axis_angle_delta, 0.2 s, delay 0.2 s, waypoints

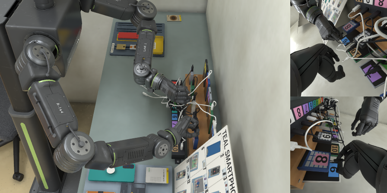R 606 -173 137, 89 19 -41, -4 93 36, 0, tips 8 33 89, 16 44 91, 6 38 52, -8 36 46, -18 35 42. L 568 -56 195, 96 23 -14, -23 97 0, 6, tips 14 -26 90, 15 -53 92, 5 -37 62, -9 -34 55, -18 -32 50. Base. Camera 492 -991 1109, -7 70 -71, 99 11 0

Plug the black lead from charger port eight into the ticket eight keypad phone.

right position: 0.0 -0.4 -0.8; rotation: -0.94 0.24 -0.24 0.1; thumb: 1.1 2.5 -2.0; index: 0.6 -2.4 -2.4; middle: 0.0 0.0 0.0; ring: -0.1 0.0 0.0; little: 0.0 0.0 0.0
left position: 0.0 0.0 0.0; rotation: -0.54 0.74 -0.41 0.2; gripper: 0.6; thumb: 0.0 0.1 0.0; index: 0.0 0.0 -0.1; middle: 0.0 0.0 0.0; ring: 0.0 0.0 -0.1; little: 0.1 0.0 -0.1
base: 0.0 0.1 0.0
